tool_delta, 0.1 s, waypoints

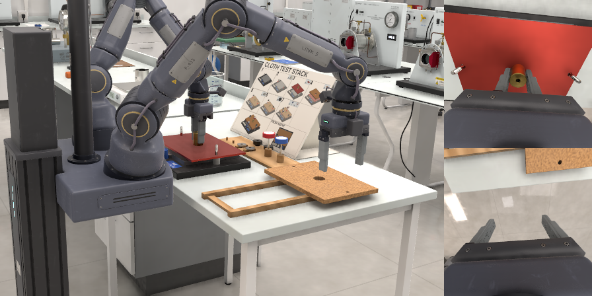R 295 433 1360, 0 100 0, 87 0 49, 100. L -65 520 1864, 0 100 0, 49 0 -87, 32. Base. Camera 593, 1 28 96, 100 -2 0

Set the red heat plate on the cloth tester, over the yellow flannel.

R500500500 L500500498501501500484 B500501500
